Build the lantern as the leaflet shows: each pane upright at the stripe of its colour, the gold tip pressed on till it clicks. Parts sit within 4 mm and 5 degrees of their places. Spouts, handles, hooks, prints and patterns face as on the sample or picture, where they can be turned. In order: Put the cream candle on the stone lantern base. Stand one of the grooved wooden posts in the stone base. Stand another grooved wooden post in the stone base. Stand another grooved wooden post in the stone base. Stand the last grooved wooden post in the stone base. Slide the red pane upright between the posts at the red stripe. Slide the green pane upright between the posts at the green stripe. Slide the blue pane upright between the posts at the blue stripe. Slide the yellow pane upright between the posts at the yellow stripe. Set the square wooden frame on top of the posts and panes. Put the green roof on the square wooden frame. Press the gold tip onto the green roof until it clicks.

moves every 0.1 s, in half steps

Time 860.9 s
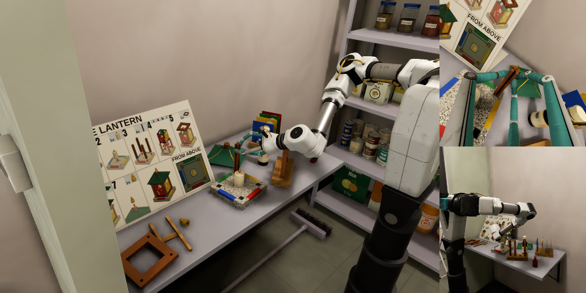C531 R524660526430547554561500579009t500483698i505506697m497507696e630582542

Rt500538483i463475475m532477478
hold
hold
hold
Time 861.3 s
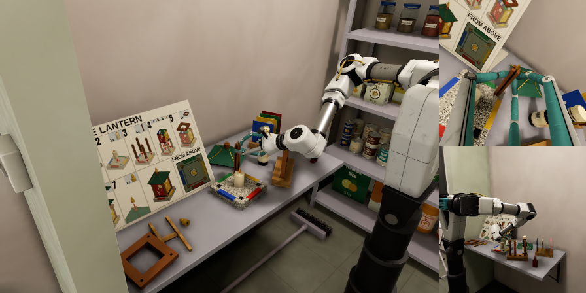C531 R524661526430547554561500579009t500484698i505507697m498508695e630583542

R502506498
R502494498
R502492498
Rt500529489i471480483m524481486
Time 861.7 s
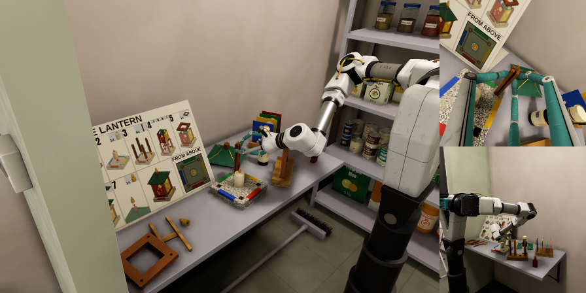C531 R524660526431549553561500579009t500484698i504508697m497508695e630582543

Rt500510497i490493496m509493496
Rt500499500i501500500m501500500
Rt500499500i502500500m500501500
Rt500499500i502500500m500501500
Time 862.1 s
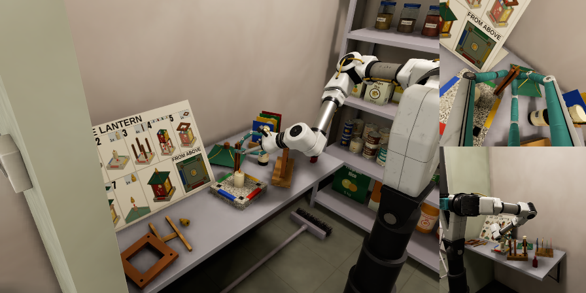C531 R524660526431549554561500579014t500481698i506509698m496509696e630581543

Rt500499499i502500499m499501499
Rt500495500i506502500m493503500
Rt500489500i516506501m486504502
Rt500491501i515505502m486503503
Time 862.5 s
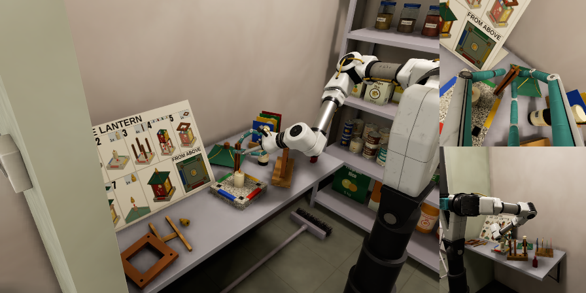C531 R524660526431549554561500579034t500472698i518513698m485512697e630581543

Rt500497501i509502501m490502503
R500498496t500502501m494501502
hold
hold
Rm499500500
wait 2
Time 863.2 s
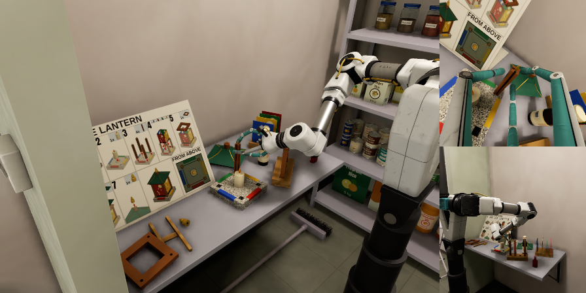C531 R524660526431549554561500579041t500473699i523514699m477514700e630581543

R509486489
R518472482
R530452473
R535436471
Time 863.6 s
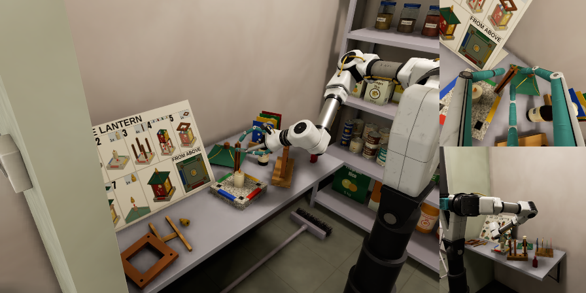C531 R527656524431549553561500579042t500473699i523514699m477514700e631579544

R530420473
R520410482
R509406489
R503408494
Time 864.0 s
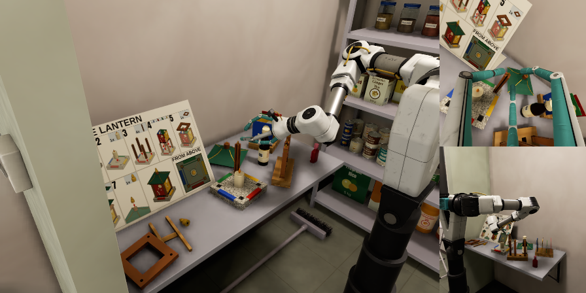C531 R531640521431549553561500579042t500473699i523514699m477514700e634571545

R500426496
R500446496
R500470496
hold
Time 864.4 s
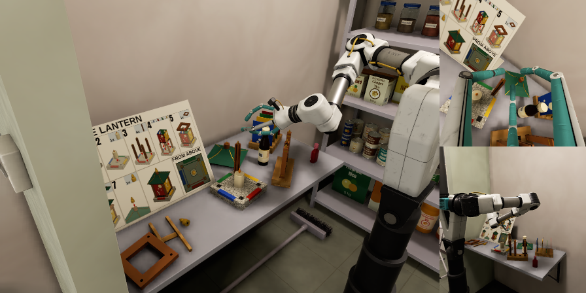C531 R531632521431549553561500579042t500473699i523514699m477514700e636565546

hold
hold
B500499500
B498492500
B494479500
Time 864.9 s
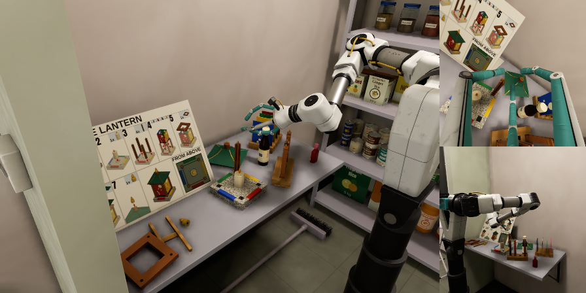C531 R531631521431549554561499579042t500473699i523514699m477514700e637565546

B489463500
B485450499
B483443499
B482442499
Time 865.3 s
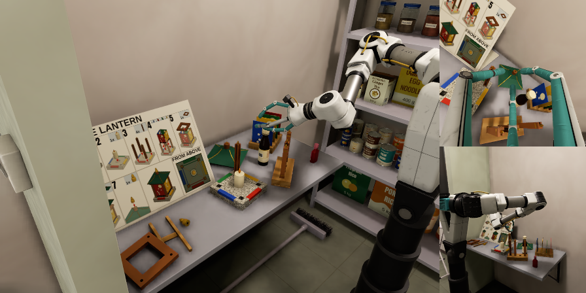C531 R549631529431549554562499579042t500473699i523514699m477514700e657565555

B484446499
B486456499
B491470500
B495486500
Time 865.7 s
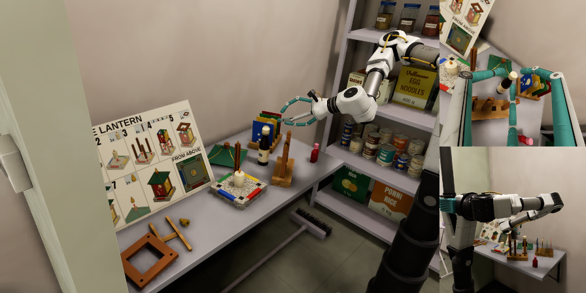C531 R570631540431549553562501579042t500473699i523514699m477514700e673565563

hold
hold
hold
hold
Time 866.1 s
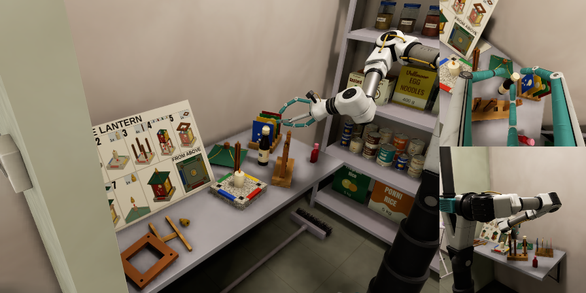C531 R567631537431549554561499579042t500473699i523514699m477514700e670565562

hold
R524498518500496502500 B500500500
R531498529500492502500
R531498551500486500500
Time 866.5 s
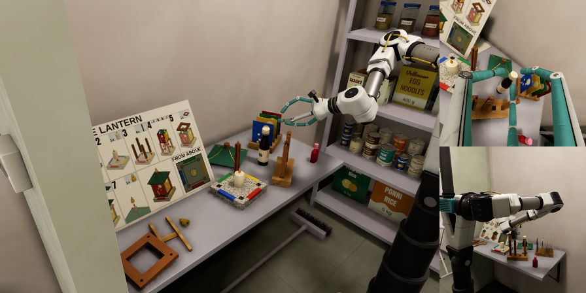C531 R570631540430548553560500580042t500473699i523514699m477514700e677564564

R526498568500480500500
R527506578500478500500
R533518571500478502500
R539534555500480502500
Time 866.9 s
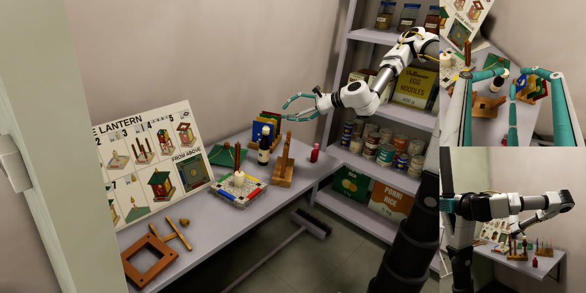C531 R574632550425548545552500586042t500473699i523514699m477514700e697562567

R549550536500480502500
R565566510500478500500
R579576489500476500500
R582584472500476500500
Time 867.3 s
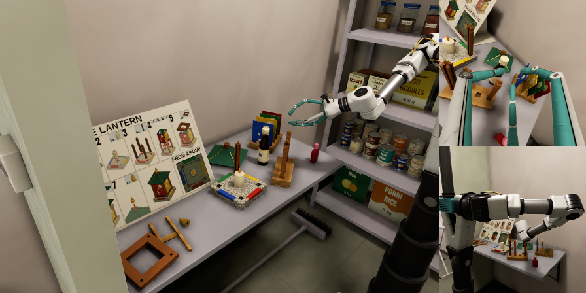C531 R584643555419548534539500592042t500473699i523514699m477514700e715569565

R573584467498478502500
R546578474498484502500
R519566488500490500500
R492552499
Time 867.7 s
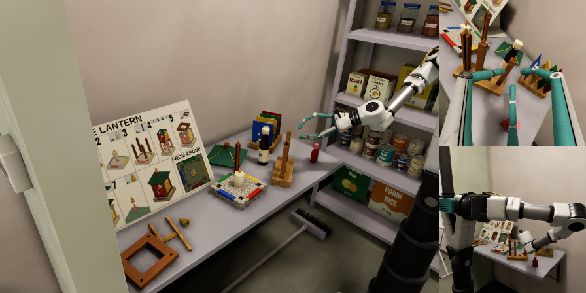C531 R594657551415547525529501596042t500473699i523514699m477514700e725577563

R478536502500498500500
R480520502
R490506499
hold
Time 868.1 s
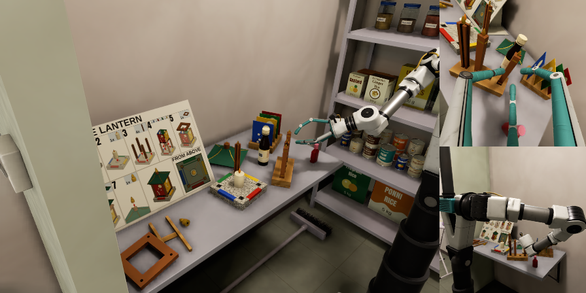C531 R591662552415547525529501596042t500473699i523514699m477514700e722580563

hold
hold
R486504495
R473512492502500500500
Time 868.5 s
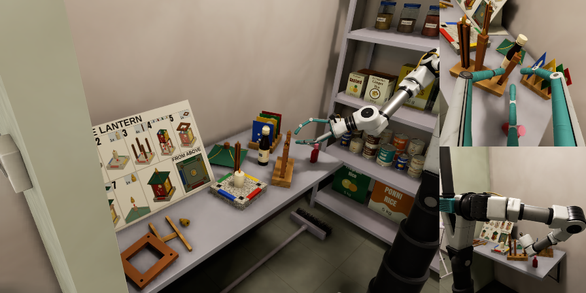C531 R591662551415547525529501596042t500473699i523514699m477514700e721581563

R463522495
R462528501
R466528505502500500500
R470526505
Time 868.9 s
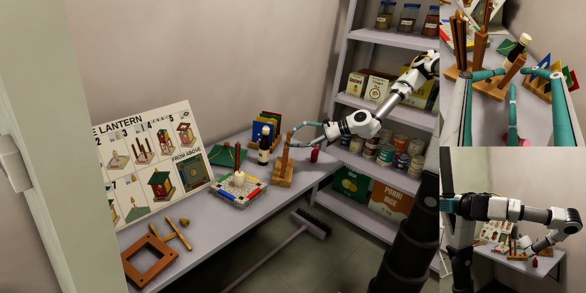C531 R584667552415547525528500596042t500473699i523514699m477514700e714584564

R478520502
R482514502
R490508501
R494502499
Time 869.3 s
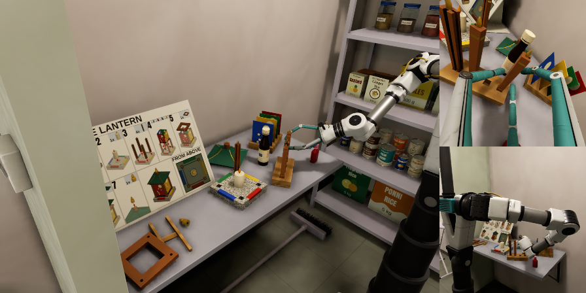C531 R581670553415547525528500596042t500473699i523514699m477514700e710586564

hold
hold
Rt500505500i497498500m504497500
hold
